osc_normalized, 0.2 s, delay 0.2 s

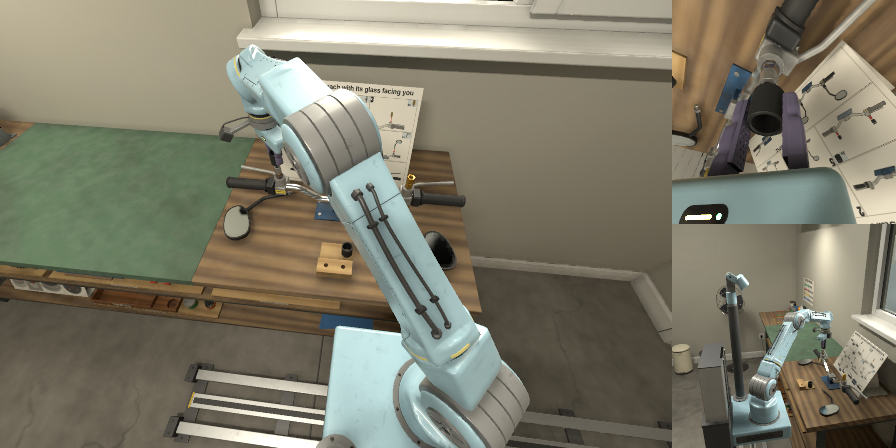R 536 420 195, 0 1 -100, 71 70 1, 28. Base. Camera 12 193 647, 58 7 -81, 12 -99 0

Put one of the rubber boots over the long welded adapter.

[0.002, 0.000, -0.096, 0.000, 0.000, 0.000, 0.23, 0.000, 0.000, 0.000]
